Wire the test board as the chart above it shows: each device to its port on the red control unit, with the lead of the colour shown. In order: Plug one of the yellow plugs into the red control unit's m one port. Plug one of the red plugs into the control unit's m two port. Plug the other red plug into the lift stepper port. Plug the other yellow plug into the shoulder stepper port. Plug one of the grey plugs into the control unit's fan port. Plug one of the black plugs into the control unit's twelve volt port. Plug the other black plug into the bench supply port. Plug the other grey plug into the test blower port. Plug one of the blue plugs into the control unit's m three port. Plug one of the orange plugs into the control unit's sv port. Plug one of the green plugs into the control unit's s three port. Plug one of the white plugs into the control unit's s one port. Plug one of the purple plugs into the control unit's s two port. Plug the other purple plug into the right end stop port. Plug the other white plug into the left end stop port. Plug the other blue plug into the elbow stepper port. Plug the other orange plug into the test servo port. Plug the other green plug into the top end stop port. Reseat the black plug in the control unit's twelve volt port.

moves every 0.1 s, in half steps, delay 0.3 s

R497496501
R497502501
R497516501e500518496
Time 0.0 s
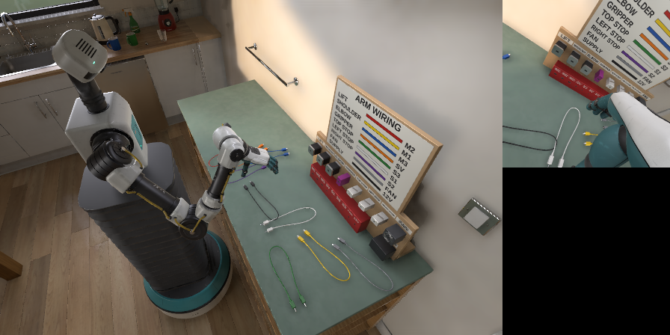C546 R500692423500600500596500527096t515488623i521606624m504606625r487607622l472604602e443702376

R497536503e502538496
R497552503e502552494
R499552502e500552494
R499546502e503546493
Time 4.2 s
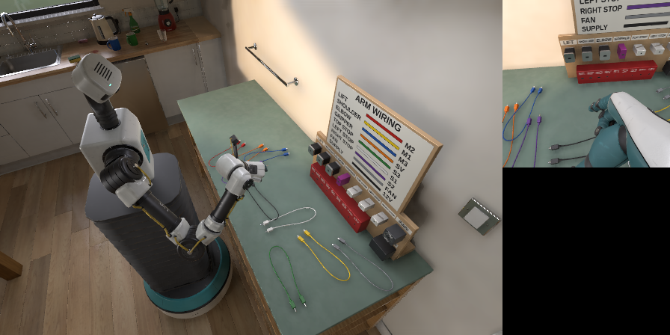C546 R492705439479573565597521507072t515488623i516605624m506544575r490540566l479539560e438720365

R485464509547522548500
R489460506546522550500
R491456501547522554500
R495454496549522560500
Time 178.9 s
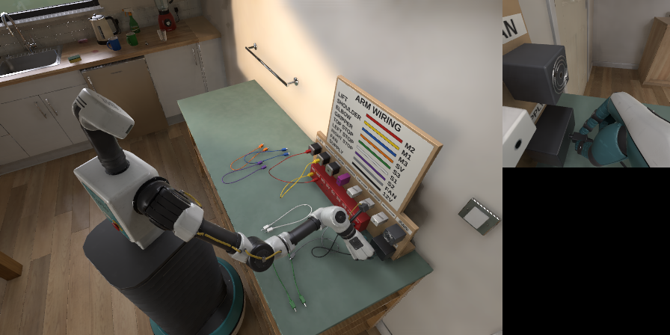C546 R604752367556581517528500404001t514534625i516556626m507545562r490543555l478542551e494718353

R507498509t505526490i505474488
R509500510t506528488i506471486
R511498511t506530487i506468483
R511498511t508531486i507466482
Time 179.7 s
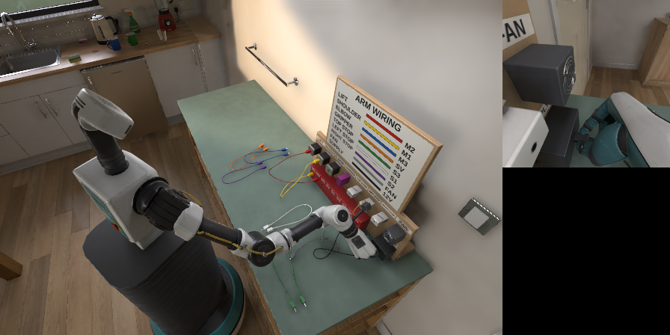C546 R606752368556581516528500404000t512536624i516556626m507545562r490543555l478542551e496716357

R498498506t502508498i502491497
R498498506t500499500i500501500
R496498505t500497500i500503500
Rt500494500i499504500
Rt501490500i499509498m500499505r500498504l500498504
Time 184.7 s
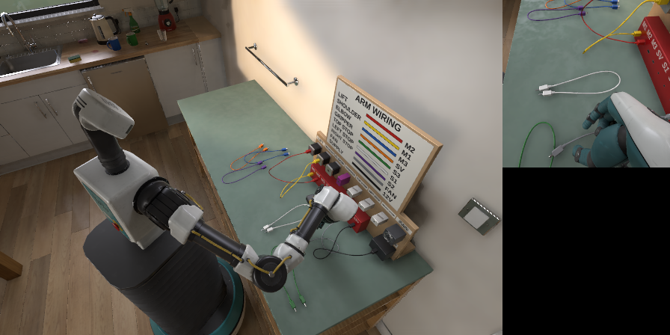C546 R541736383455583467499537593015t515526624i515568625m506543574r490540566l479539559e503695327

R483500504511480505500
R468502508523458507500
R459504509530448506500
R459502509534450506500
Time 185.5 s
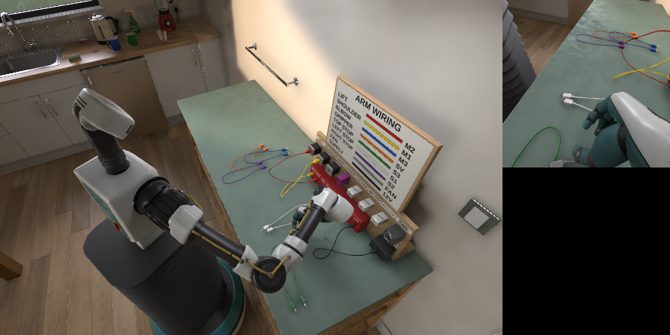C546 R533738385463589472460512591015t515526624i515568625m506543574r490540566l479539559e502696327

hold
R496498500502498501500
hold
hold
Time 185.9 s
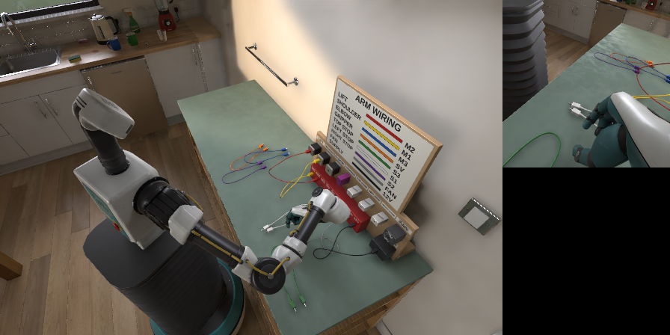C546 R529738386466591477446501584015t515526624i515568625m506543574r490540566l479539559e501696327

hold
B499498501
B496494505
B491488511
B487482517
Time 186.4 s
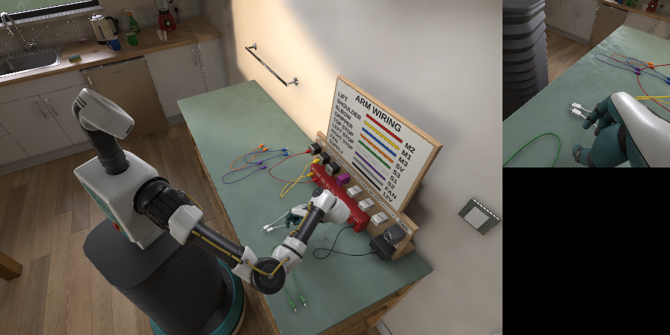C546 R529739386466591478446500584015t515526624i515568625m506543574r490540566l479539559e502697326

B484476522
B481472526
B479469528
B479469528
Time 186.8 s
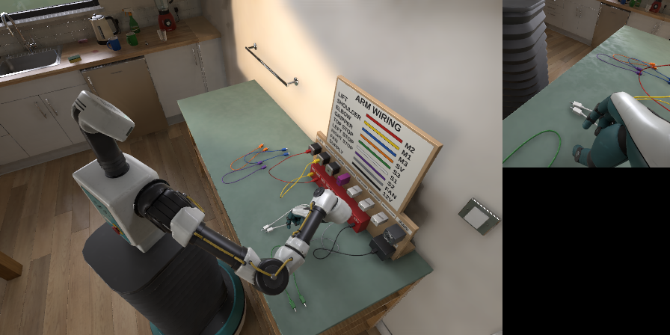C546 R532738384467591476442501582015t515526624i515568625m506543574r490540566l479539559e507696323

B479468529
B480470527
B482473524
B485478521
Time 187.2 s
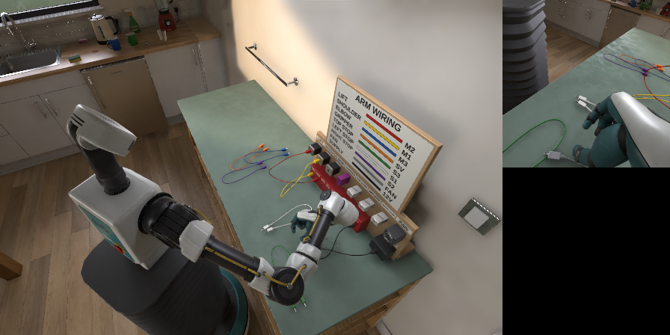C546 R537739380469591473435500576015t515526624i515568625m506543574r490540566l479539559e517697317

B488483516
B492489510
hold
hold
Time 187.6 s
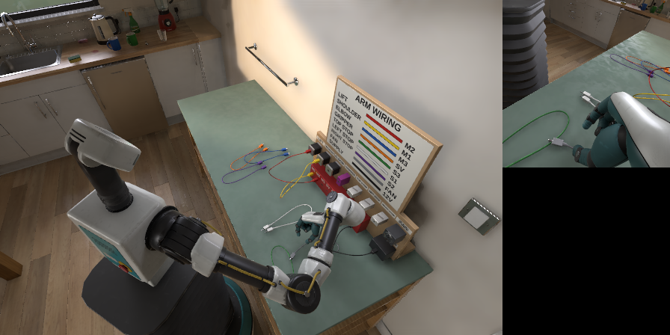C546 R540739377471591471431500572015t515526624i515568625m506543574r490540566l479539559e525697313

hold
R493510497499504502500t500504500i500496500 B500500500
R489524491498508504500
R477546484495514507500
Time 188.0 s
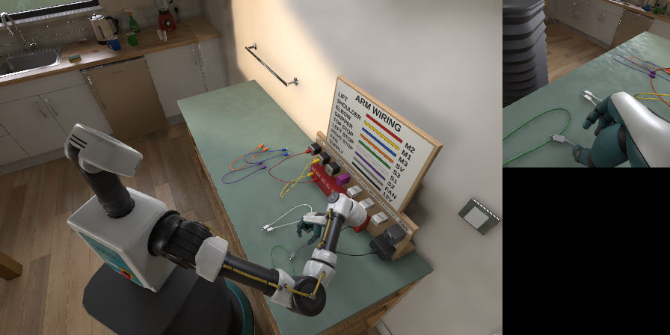C546 R540738377471591471430501572015t515526624i515568625m506543574r490540566l479539559e526696313

R467562482492518508500t500506499i501495499
R462568482492518510500t499500500i500501500
R465564485494516508500t500507498i500493498m500500499r500500499l500501499
R476554490496512505500t500498500i499502500m500500501r500500501l500501500
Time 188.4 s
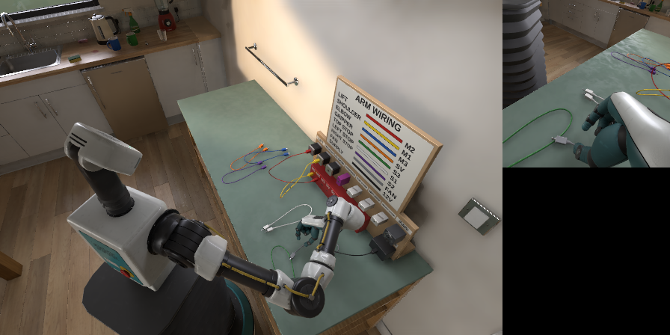C546 R537746375466589471435500576009t515530624i515565625m506543574r490540566l479539559e524697309

R486540492t500504499i500496499m500501500r500500499
R493526497500502500500t501508498i501493498m500500497r500500497l500500498
R494514498t501511497i502489497r500500497l501500497
R498506499t499495502i499504502m500500501r500500501l500499501
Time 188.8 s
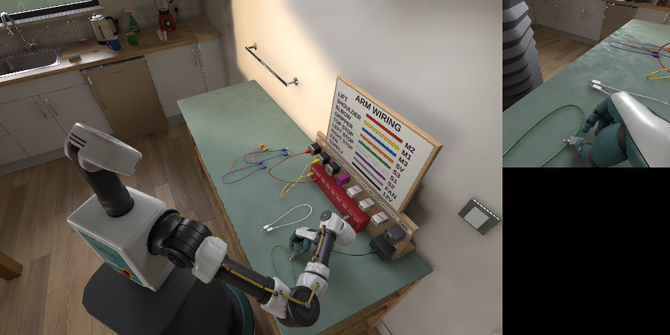C546 R531758373459586471443500582004t515533623i515562624m506543574r490540566l479540559e520702306

R498502499t499493502i499506502m500500502r500500502l500500502
Rt499492502l500500502
Rm500500502r500500501
R498498499t499494500m500500501
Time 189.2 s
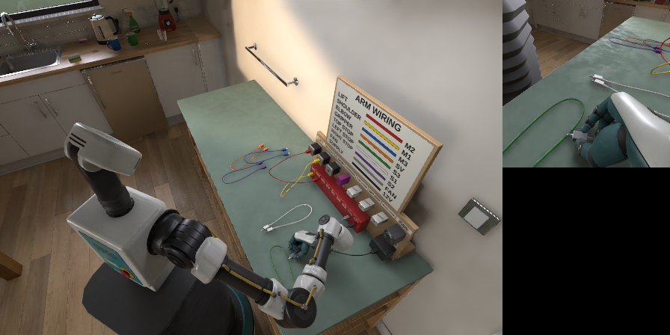C546 R531762372458586472444500583003t515534624i516561625m506543572r490540564l479539558e519704306

Rt499505500i500495500
R500498496
Rt499505500i500494500
Rt499506500i501493500
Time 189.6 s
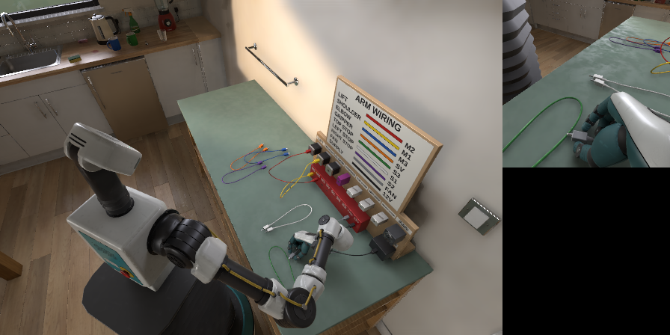C546 R531762372458586472444500583010t516529624i515565626m506543574r490540566l479539559e519704306

Rt499506500i500497500
Rt500512496i502489496m500500499r500500499
Rt502523490i504478490m500500497r500500497l500500497
Rt503531484i506470484l501500497
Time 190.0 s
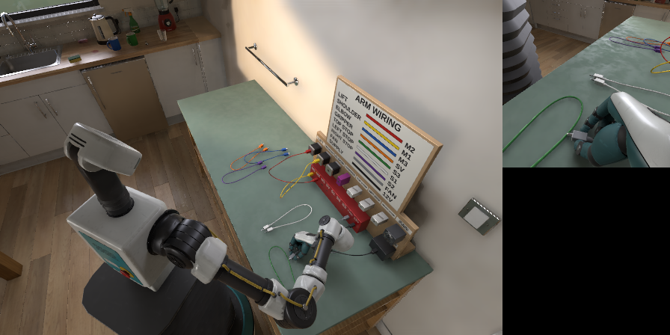C546 R531761372458586472444500583002t516534626i515559627m506543574r490540566l479539559e520703306

Rm500500497r500500497
Rt501524491i504477490m500500497r500500497l501501498
Rt500515495i502485494m500500497l500500498
R498498499t500514496i502486495m500500497r500500497l500500498
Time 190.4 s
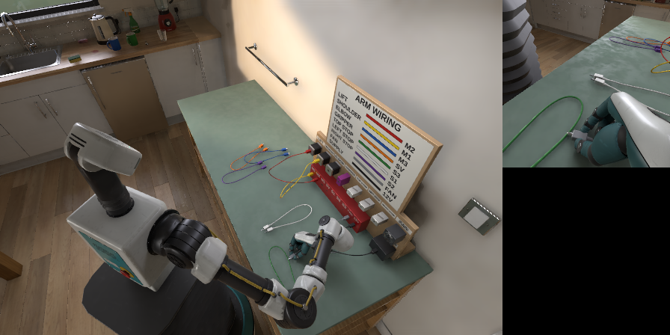C546 R531762372458586472444500583000t516536624i516558625m507543572r490540563l479539557e519703306

R498498499t501516495i502484494m500500497r500500497l500500498
Rm500500497l500501498
R498496499t501521492i503479491m500500497r500501498l500501498
R498490499t502523490i504476489m500500497r500501498l500501498
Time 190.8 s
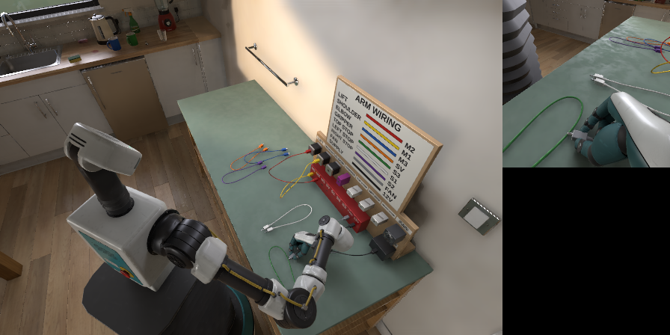C546 R531762372458586472444500583000t516536624i516558626m507544568r490540560l479540554e519703306

R497476501t502522491i504478490
R497456503t501514495i503485495m500501498r499501498l500501499
R493434510l500501499
R486418522r499502499
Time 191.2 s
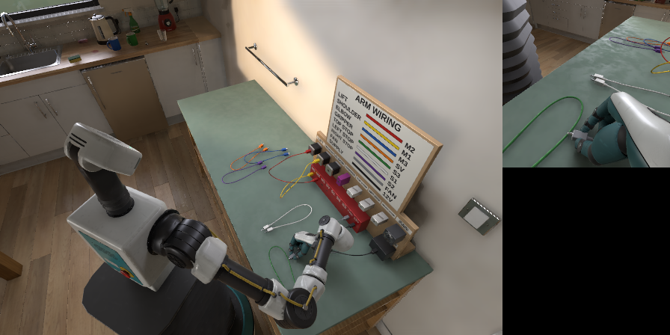C546 R531761371458586472444500583000t516536624i516558626m507544564r490541557l478541552e520701305

R477418545
R468432567
R461452581i502484494
R459472587
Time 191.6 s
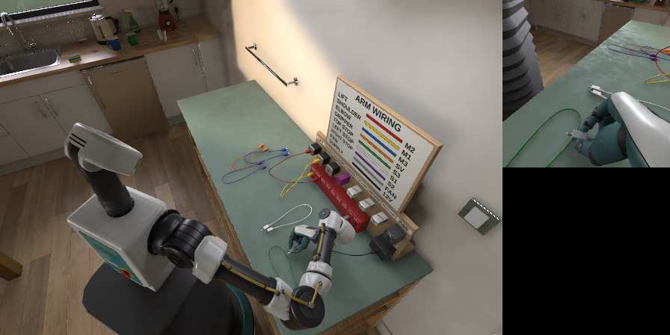C546 R529747375459587471444500583001t516536624i517558626m507545563r490542556l478542551e525693304

R464486576t502514495
R473494554
R484496528
R492496510
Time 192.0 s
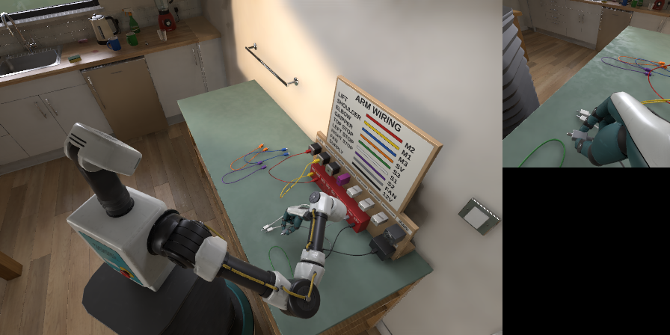C546 R522739391458586472444500583001t516536624i517558626m507545563r490543556l478542551e520708319

hold
hold
hold
hold
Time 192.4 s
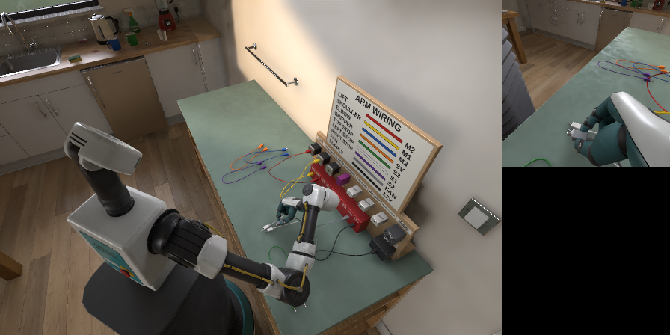C546 R520739397458586471444500583001t516536624i517558626m507545563r490543556l478542551e518711323

R497498501
hold
hold
R498498499
hold
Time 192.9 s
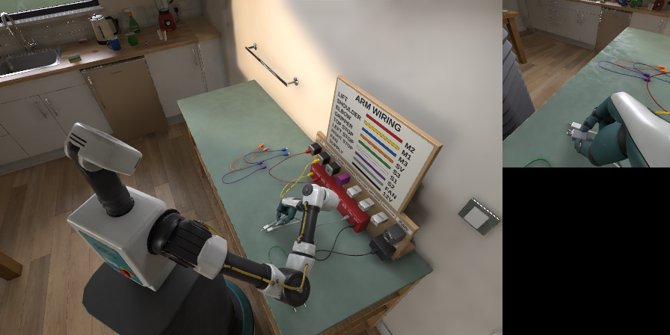C546 R520739397458586472444500583001t516536624i517558626m507545563r490543556l478542551e518711323

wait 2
B502503498
B507511493
B515523484
B523534476
B529542471
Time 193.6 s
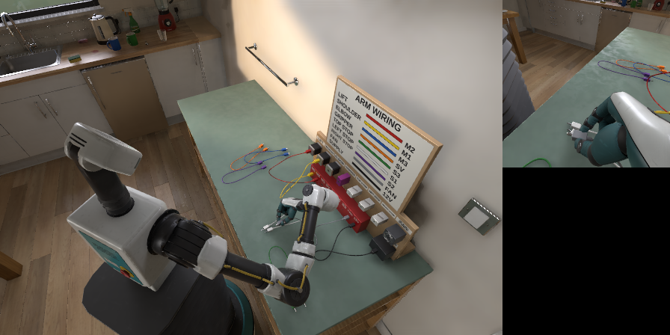C546 R520739397458586472444500583001t516536624i517558626m507545563r490543556l478542551e517711324

B533547468
B534549466
R503500497 B533549466
B530544469
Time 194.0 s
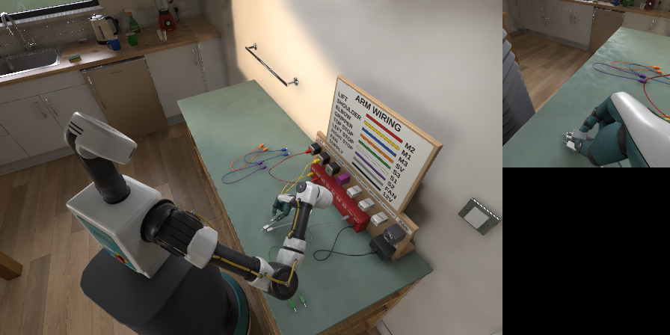C546 R513739406456586475450500587001t516536624i517558626m507545563r490543556l478542551e505712334

B525536475
B517526482
B509513490
hold
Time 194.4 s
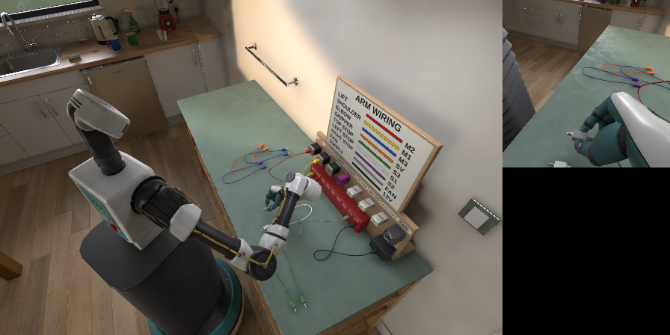C546 R507739417454586479459500591001t516536624i517558626m507545563r490543556l478542551e492711346

hold
hold
Rt503514495
hold
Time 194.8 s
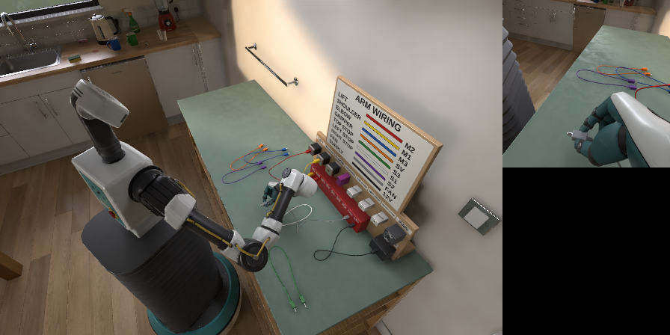C546 R506739420454586480461500592001t516536624i517558626m507545563r490543556l478542551e490711347

hold
hold
hold
R502496494496506500500
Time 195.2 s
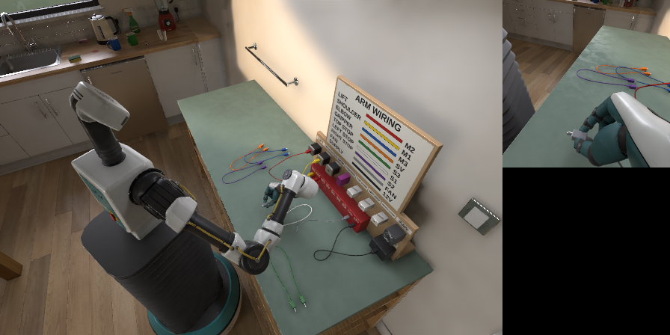C546 R506739420454586480461500592001t518536624i517558626m507545563r490543556l478542551e490711348

R508494492489512500500
R519492486479522498500t500514495
R528490479468532498500
R535490474464542498500
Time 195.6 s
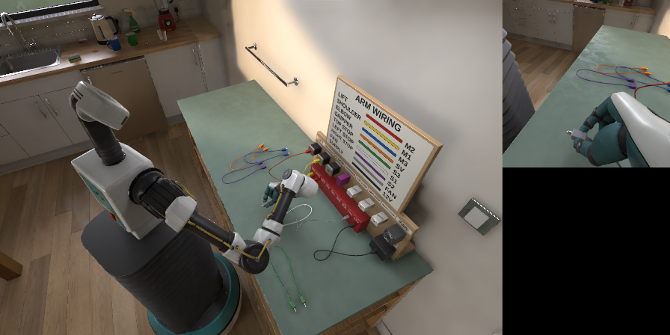C546 R507739419453586480464502593001t518536624i517558626m507545563r490543556l478542551e491711347

R538490471462546497500
R539490469462548497500
R541490470463550495500
R541492470464550493500
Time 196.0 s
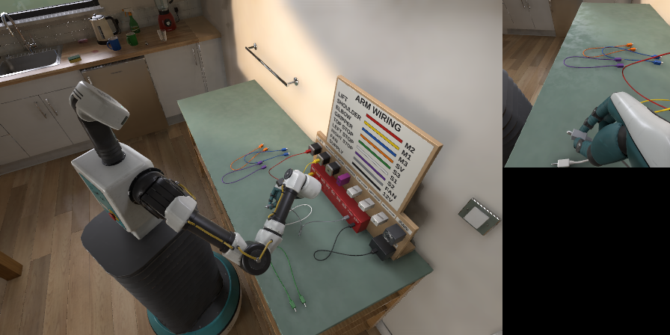C546 R513737414447581474487523596001t518536624i517558626m507545563r490543556l478542551e493706344

R541492470466550494500
R542492468466552492500
R542494468469552491500
R543494466470552489500
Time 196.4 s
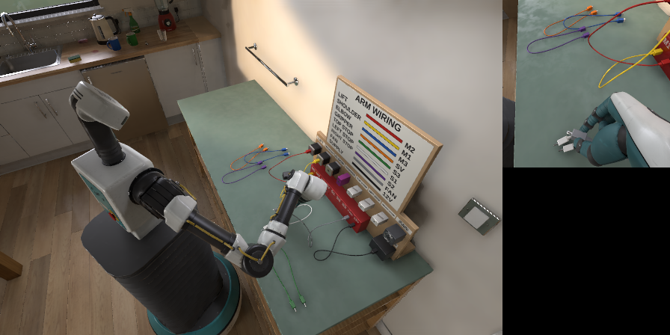C546 R522736407440575473521547585001t518536624i517558626m507545563r490543556l478542551e494701340

R543494466472554488500
R544494467473554486500
R545494465475554487500
R546494463476554485500
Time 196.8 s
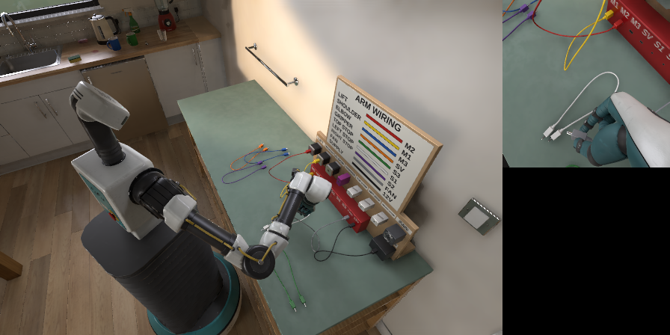C546 R531735401435573481552562559001t518536624i517558626m507545563r490543556l478542551e495697336

R546496463479554483500t499514496
R546496463480554481500t499515495i502483493
R547498461481556479500t500514496i502484494
R544498462483556478500t501516494i503483493
